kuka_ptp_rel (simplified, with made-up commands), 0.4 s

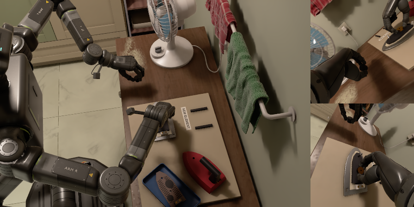R joints 82 29 -91 87 85 -46 -8, 520 -15 52, 1 0 -100, 42 91 0, 20, tips 15 29 124, 24 65 125, 6 64 125, -10 41 61, -22 40 55. L joints 96 66 -123 131 2 -49 95, 455 214 73, 36 -8 -93, -90 21 -37, 20, tips 15 -29 124, 23 -62 126, 6 -65 126, -10 -41 64, -21 -39 58. Torso joints 285. Camera 421 -836 1343, 6 58 -82, 98 -19 -6

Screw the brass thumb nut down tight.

R: PTP_REL {A1 -1.27, A2 -1.67, A3 -0.03, A4 9.34, A5 -31.68, A6 -13.37, A7 53.96}
R: GRIP(5.5)
R: SET_thumb({thumb_x 0.1, thumb_y 0.9, thumb_z 0.0})
R: SET_little({little_x -0.3, little_y 0.0, little_z -1.9})
L: GRIP(16.6)
